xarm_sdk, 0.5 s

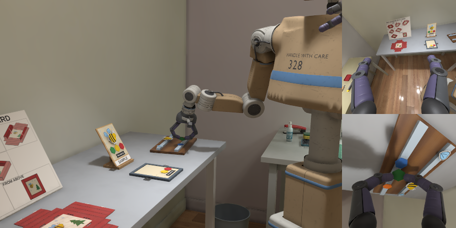R 205 -604 45, 0 -34 -94, 91 -39 14, 20, tips 0 -20 130, 0 17 131. L 347 236 537, 67 -58 -46, -71 -67 -21, 126, tips 0 75 146, 0 -74 147. Base. Camera 1108 801 484, -51 -84 -19, -86 52 0
right.set_servo_cartesian([205.1, -604.4, 45.2, 171.5, 18.4, 63.9])
right.set_gripper_position(134)
right.move_thumb(0.0, -19.5, 130.3)
right.move_index(0.0, 16.9, 130.8)
left.set_servo_cartesian([346.8, 236.4, 537.0, -155.3, -59.4, -68.6])
left.set_gripper_position(850)
left.move_thumb(0.0, 74.6, 146.0)
left.move_index(0.0, -74.1, 146.5)
base.move(0.0, 0.0, 0.0)

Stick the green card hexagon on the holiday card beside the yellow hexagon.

right.set_servo_cartesian([262.3, -544.6, 55.1, 155.3, 13.2, 50.1])
right.set_gripper_position(33)
right.move_thumb(0.0, -17.2, 129.3)
right.move_index(0.0, 13.8, 129.5)
left.set_servo_cartesian([347.0, 236.7, 537.0, -155.2, -59.4, -68.7])
base.move(-0.1, 0.1, 0.0)
